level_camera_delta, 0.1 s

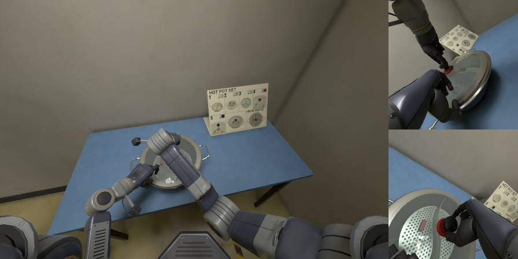R -119 554 382, 0 100 -1, 3 1 100, 21, tips 15 23 125, 16 74 126, 6 45 62, -10 43 56, -22 41 51. L -184 611 272, 19 93 32, -48 37 -80, 15, tips 18 -24 105, 18 -64 108, 6 -43 74, -10 -40 66, -22 -39 59. Base. Head 0 47. Camera 1491, 0 73 68, 100 0 0

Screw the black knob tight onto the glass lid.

R499501502500556499485t502516496i501488498m500500500r500500500l501499501 L499503500500500500504t501504501i500500500m500500500r500500500l500500500 B500500500
